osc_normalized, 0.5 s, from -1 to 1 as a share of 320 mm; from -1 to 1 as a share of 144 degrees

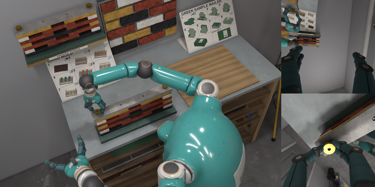R 557 -6 221, 1 0 -100, -95 -31 -1, 20, tips 0 -18 145, 12 17 146, -12 20 146. L 433 348 461, 88 -41 -24, 42 91 0, 126, tips 0 75 145, 12 -74 147, -12 -74 147. Base. Camera -159 679 1421, 34 -55 -76, -90 -42 -10

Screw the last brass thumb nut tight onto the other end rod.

[0.001, -0.001, -0.015, 0.000, 0.000, -0.080, 0.93, 0.000, 0.000, 0.000, 0.000, 0.000, 0.000, 0.000, 0.000, 0.000, 0.000, 0.000, 0.000, 0.000, 0.000, 0.000, -1.00, 0.000, 0.000, 0.000, 0.000, 0.000, 0.000, 0.000, 0.000, 0.000, 0.000, 0.000, 0.000]
